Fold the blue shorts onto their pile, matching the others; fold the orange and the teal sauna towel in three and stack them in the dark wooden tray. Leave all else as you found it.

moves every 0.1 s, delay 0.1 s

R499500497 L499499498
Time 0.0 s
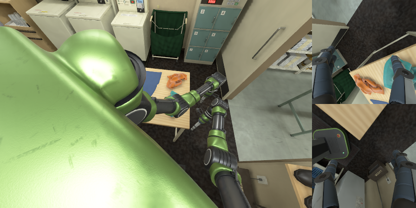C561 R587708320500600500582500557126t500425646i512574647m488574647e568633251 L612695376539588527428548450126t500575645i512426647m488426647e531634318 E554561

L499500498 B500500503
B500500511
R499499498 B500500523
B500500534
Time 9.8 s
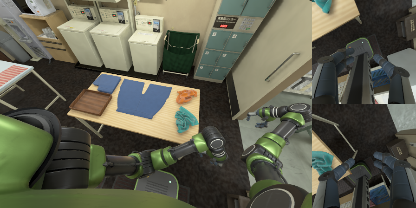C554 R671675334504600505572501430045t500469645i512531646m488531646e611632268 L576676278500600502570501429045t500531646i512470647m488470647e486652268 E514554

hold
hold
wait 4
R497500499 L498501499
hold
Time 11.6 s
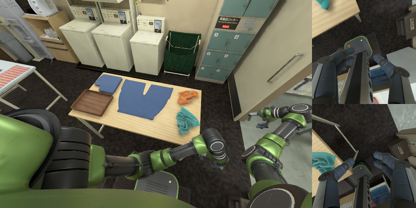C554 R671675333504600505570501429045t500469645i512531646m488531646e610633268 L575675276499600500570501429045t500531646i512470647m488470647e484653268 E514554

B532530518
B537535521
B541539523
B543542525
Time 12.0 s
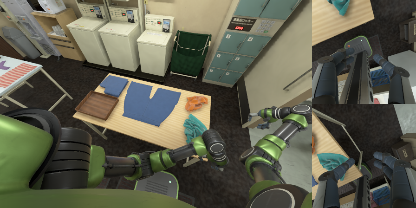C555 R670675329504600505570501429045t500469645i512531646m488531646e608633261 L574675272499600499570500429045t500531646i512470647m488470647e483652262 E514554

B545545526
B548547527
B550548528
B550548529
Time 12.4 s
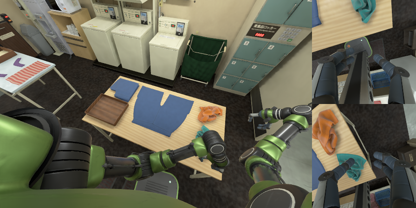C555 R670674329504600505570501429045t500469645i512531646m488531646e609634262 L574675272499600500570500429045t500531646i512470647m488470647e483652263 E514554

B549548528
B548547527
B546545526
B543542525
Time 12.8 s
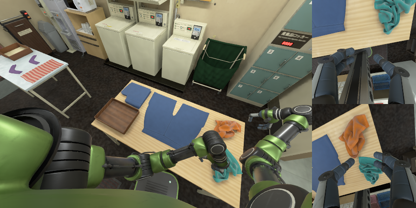C555 R670674328504600505570501429045t500469645i512531646m488531646e609634261 L574675271499600499570500429045t500531646i512470647m488470647e483652261 E514554

B539538523
B535534521
B531530518
B527525515
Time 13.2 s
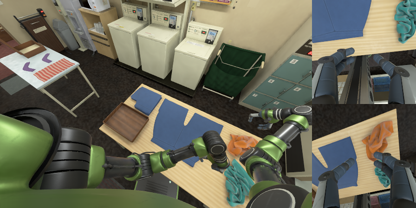C555 R671674328504600505570501429045t500469645i512531646m488531646e609634261 L574675271500600499570500429045t500531646i512470647m488470647e484652262 E514554

B521520511
B515514508
B509508505
hold
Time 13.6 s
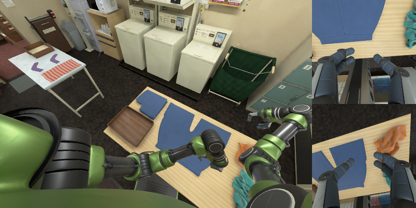C555 R669674331504600505570501429045t500469645i512531646m488531646e607634265 L572675274499600500570500429045t500531646i512470647m488470647e481653265 E514554

hold
hold
hold
hold
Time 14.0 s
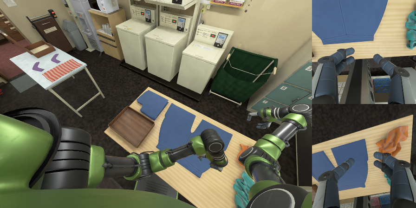C555 R668674331504600505570501429045t500469645i512531646m488531646e606634265 L572675274499600500570500429045t500531646i512470647m488470647e480653266 E514554

hold
hold
hold
hold
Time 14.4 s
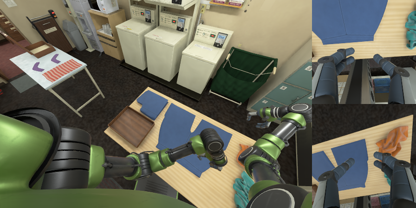C555 R668674332504600505570501429045t500469645i512531646m488531646e606634266 L572675274500600500570500429045t500531646i512470647m488470647e480653266 E514554

hold
hold
hold
R497499499
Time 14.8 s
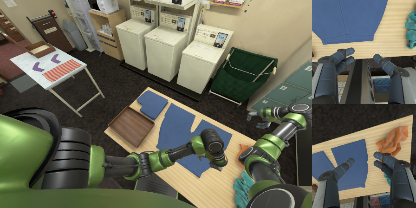C555 R668674332504600505570501429045t500469645i512531646m488531646e606634266 L572675274499600500570500429045t500531646i512470647m488470647e480653266 E514554

R497501499 L498502500
R497505498e508497505 L498506499e509502504
R498512498e508504505 L498513498e509509504
R498519498e508511505 L498520498e509517504
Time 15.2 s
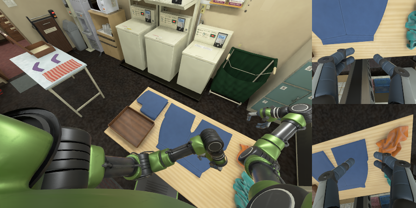C555 R668675332504600505570501429045t500469645i512531646m488531646e606634266 L572675274500600500570500429045t500531646i512470647m488470647e480653266 E514554

R499525499e508515506 L499526499e509520504
R498530499e508517505 L499531500e507522503
R498529499e508517505 L498530500e508522503
R498528499e508517505 L498529499e507522503
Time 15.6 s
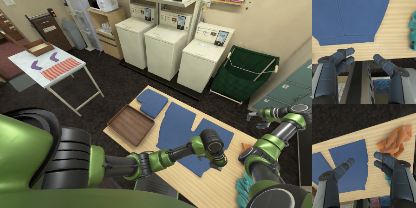C555 R668675332504600505570501429045t500469645i512531646m488531646e606634266 L572676274499600500570500429045t500531646i512470647m488470647e480653266 E514554

R498524499e508516505 L498525498e509522503
R498524499e508516505 L498525498e509522503
R498524499e508516505 L498525499e509522504
R498525499e508517505 L498527499e508522504
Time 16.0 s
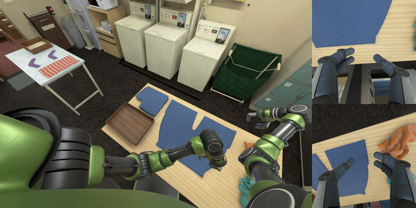C555 R668676332504600505570501429045t500469645i512531646m488531646e606634266 L572676274499600500570500429045t500531646i512470647m488470647e480653266 E514554

R498524499e508517505 L498525499e509522504
R498524499e508517505 L499525499e509522504
R498524498e508517505 L499525499e509522504
R498526498e507517505 L499527499e508522503
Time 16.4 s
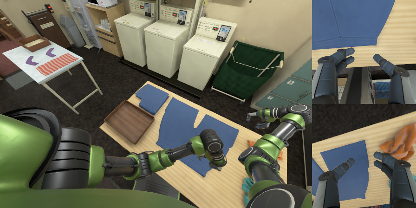C555 R668676332504600505570501429045t500469645i512531646m488531646e607634266 L572676274499600500570500429045t500531646i512470647m488470647e480653266 E514554

R498525498e507517505 L498526499e508522503
R498525499e507517505 L498526499e508522503
R498524499e507517505 L498526499e508522503
R498524499e507517505 L499525499e509522503
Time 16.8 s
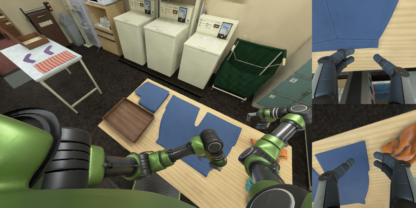C555 R668676332504600505570501429045t500469645i512531646m488531646e607634266 L572677274499600500570500429045t500531646i512470647m488470647e480653266 E514554

R498523499e507517505 L499524499e509522504
R498520499e508517505 L499520499e510522504
R498514499e508512505 L498515499e510517504
R498508499e507504505 Le509509504
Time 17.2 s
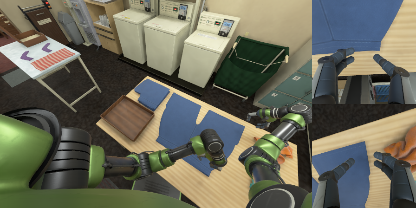C555 R669675332504600505570501429045t500469645i512531646m488531646e607634266 L573676274499600500570500429045t500531646i512470647m488470647e481653266 E514554

L499503500
hold
hold
hold
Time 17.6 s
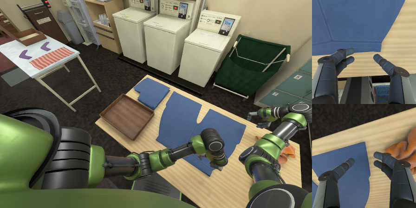C555 R669674332504600505570501429045t500469645i512531646m488531646e607633266 L573675275499600500570500429045t500531646i512470647m488470647e481652266 E514554

R498502500 L501503497
R497504501 L503505495500499500500
R495507503499499500500 L507509492500498500500
R494510504499499501500 L509511490500497500500
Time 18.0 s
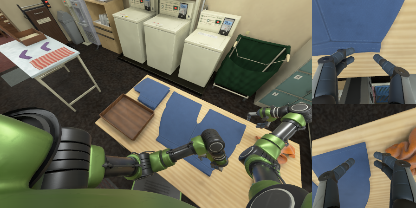C555 R668675332504600505570501429045t500469645i512531646m488531646e607633266 L574676274499600500571500429045t500531646i512470647m488470647e481652266 E514554

R493514505498498501500 L511514488500497499500
R493517505498498501500 L512517488500496499500
R493519505498498501500 L511519489500496499500
R494519504498498501500 L510521490501496500500
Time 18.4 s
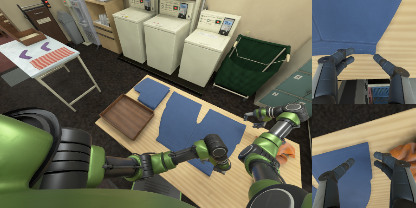C555 R667680335502600503572500430045t500469645i512531646m488531646e607633268 L578681270500600499574500432045t500531646i512470647m488470647e482652265 E514554

R495520503498499502500 L507521492501496499500
R496520501499499501500 L505521494500496499500
R497521500499499501500 L501523496500497499500
R497522499 L500523498500498500500
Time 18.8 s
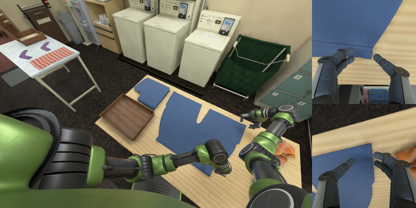C555 R666688336500600500573500432045t500469645i512531646m488531646e607631269 L581688268500600500577500436045t500531646i512470647m488470647e482652264 E514554

R497520499 L499522499
R497518498 L499519499
R497514498 L499515499
R497510498 L498511499
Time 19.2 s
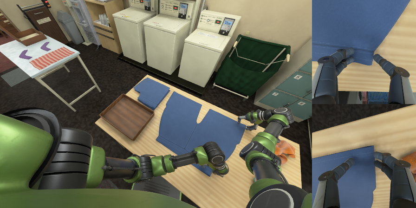C555 R665695336500600500573500432045t500469645i512531646m488531646e608630270 L581695267500600500578500437045t500531646i512470647m488470647e481653263 E514554

L498506499
hold
hold
R498499498
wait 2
L499501499
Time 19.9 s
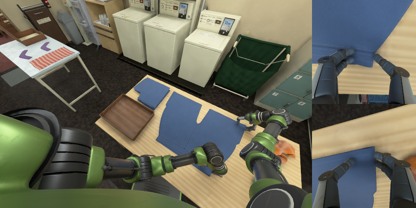C555 R665697336500600500573500432045t500469645i512531646m488531646e608630270 L581697267500600500578500437045t500531646i512470647m488470647e481653263 E514554

R497500499 L499502499
hold
L498502499
R498500498 L498502500
L498503500
R498500498
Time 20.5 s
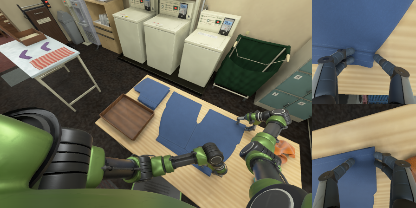C555 R665698336500600500573500432045t500469645i512531646m488531646e608630270 L581698267500600500578500437044t500531646i512470647m488470646e481653263 E514554

L499502499m500499500
Rt500499500
Li500499500
hold
Rt500504500i500496500m500496500 Lt500496500i500504500m500503500
R497500499i500495500m500495500 L498503499t500495500m500504500
Rt500504500 Lt500495500
R498501498t500504500i500495500m500495500 Lt500495500i500505500m500504500
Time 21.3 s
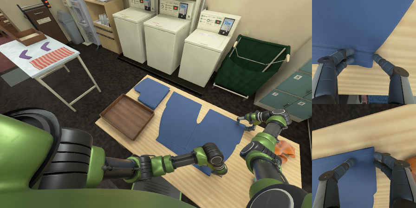C555 R666698336500600500573500432041t500470645i512528646m488528646e608630270 L581698268499600500578501437041t500529646i512471646m488471646e481653263 E514554

Rt500504500i500495500m500495500 L499503499t500495500m500504500
Rt500504500 Lt500495500i500505500
Rt500504500i500495500m500495500 Lt500495500m500504500
Rt500505500i500495500m500495500 Lt500495500i500505500
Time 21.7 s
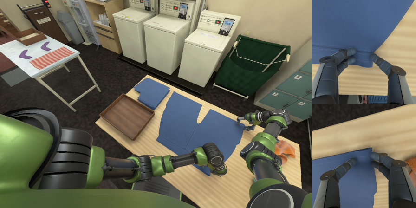C555 R666698336500600500573500432033t500473645i512523646m488523646e609630270 L581698268499600500578501437033t500523646i512473646m488473646e481653263 E514554

Rm500495500 Lt500495500m500504501
Rt500505500i500495500m500495500 Lt500495500i500505500m500499501
Rt500505500i500495500m500495500 Lt500494500
R498501498t500505500i500495500m500495500 Lt500494500i500505500m500498500
